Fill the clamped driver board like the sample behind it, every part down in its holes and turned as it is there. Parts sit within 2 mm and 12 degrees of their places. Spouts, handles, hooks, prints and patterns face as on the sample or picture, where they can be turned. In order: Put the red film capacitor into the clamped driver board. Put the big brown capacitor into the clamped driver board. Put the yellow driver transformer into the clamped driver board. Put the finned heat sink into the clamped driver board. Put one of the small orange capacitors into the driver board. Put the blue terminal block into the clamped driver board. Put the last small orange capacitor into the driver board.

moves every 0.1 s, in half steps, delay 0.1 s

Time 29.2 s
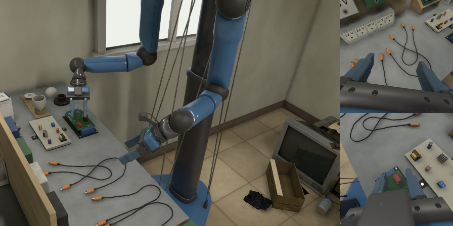C532 R422705541505571430400500492042e492654613 L481684467423564497507513599094e564654539

R468500453500568500500
R468500456499568502500
R470500460499564502500
R472504464499558502500
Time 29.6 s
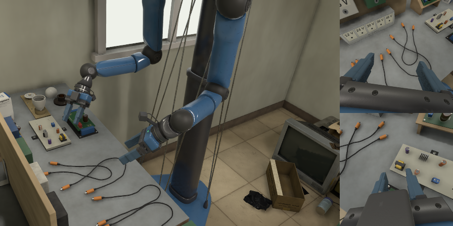C532 R415705531471571436409500542042e495654617 L481684467423564497507513599094e564654539

R475510466500556500500
R479518469500552500500
R482532471499546502500
R486540479499536502500
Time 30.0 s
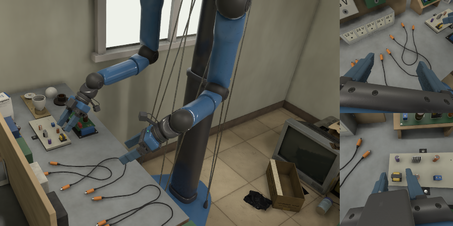C532 R410710524448571452432500573042e489654614 L481684467423564497507513599094e564654539

R493540490500520500500
R497534498498510499500
R499522502
R502510501500500500500
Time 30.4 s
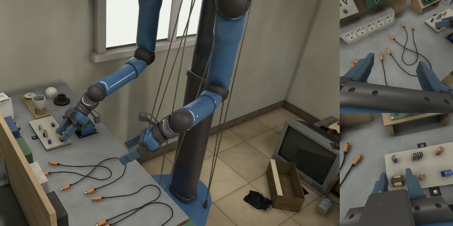C532 R409717522444571457440500580042e486654611 L481684467423564497507513599094e564654539

hold
R500500500
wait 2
R500500500500500500481
hold
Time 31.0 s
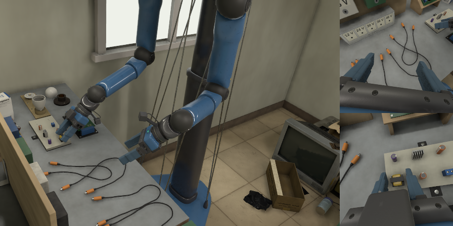C532 R409718522444571457439500579042e486654611 L481684467423564497507513599094e564654539

hold
hold
hold
hold
hold
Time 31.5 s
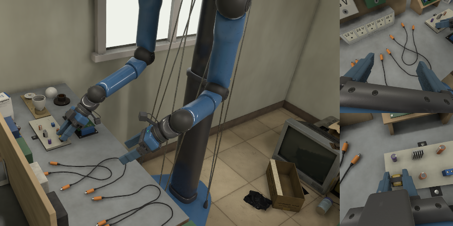C532 R409718522444571457439500579027e486654611 L481684467423564497507513599094e564654539

hold
R502492501
R502484501
R500476500
R500470500
R500472500
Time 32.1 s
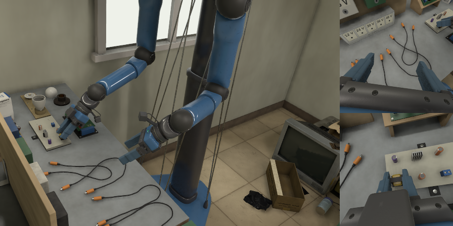C532 R409714522444571457439500579027e487654612 L481684467423564497507513599094e564654539

R500480500
R498490499
R498496499
hold
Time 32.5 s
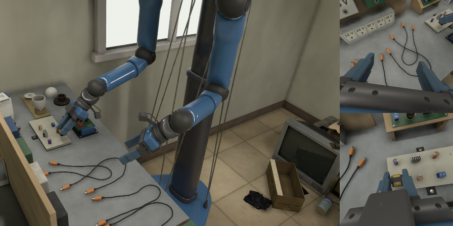C532 R409710522444571457439500579027e487654612 L481684467423564497507513599094e564654539

hold
R501496506500504500500
R502494511500512500500
R502496524500526500500
R502498537500538500500
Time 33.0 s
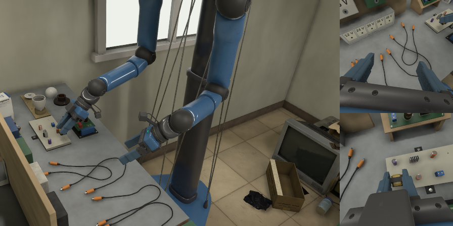C532 R409710524442571459443500582027e488654612 L481684467423564497507513599094e564654539

R505498546500548500500
R508500556500556500500
R508500559500560500500
R508500559500562500500
